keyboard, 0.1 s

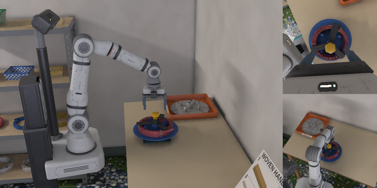R 42 822 1716, 2 100 9, 99 -1 -10, 98. Base. Camera 1002, -2 40 92, 100 4 0

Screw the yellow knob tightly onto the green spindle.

> a1 r7 w1 i4 e1 z12
